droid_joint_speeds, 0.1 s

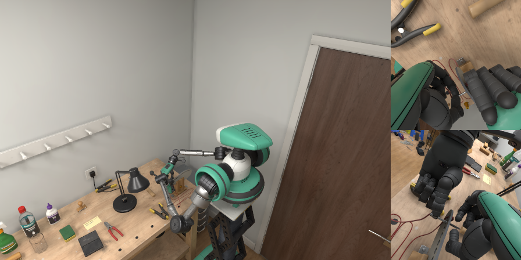R joints 54 2 -59 56 83 -69 -50, 460 129 147, -17 8 -98, 1 100 8, 6, tips 18 31 107, 18 62 108, 6 43 74, -10 41 66, -21 39 59. L joints 8 31 -15 109 59 -88 122, 416 120 150, 13 -92 -38, 1 -38 93, 0, tips 18 -39 106, 19 -51 108, 7 -45 63, -10 -43 56, -22 -42 51. Torso joints 456. Base. Camera -566 968 1406, 58 -62 -52, -72 -70 3

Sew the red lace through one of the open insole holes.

[0.00, 0.00, 0.00, -0.01, 0.00, 0.00, -0.01, 0.93, 0.000, 0.000, 0.000, 0.000, 0.000, 0.000, 0.000, 0.000, 0.000, 0.000, 0.000, 0.000, 0.000, 0.000, 0.000, 0.01, -0.01, -0.01, -0.02, -0.01, 0.01, 0.00, 1.00, 0.000, 0.000, 0.000, 0.000, 0.000, 0.000, 0.000, 0.000, 0.000, 0.000, 0.000, 0.000, 0.000, 0.000, 0.000, 0.000, 0.000, 0.000, 0.00]
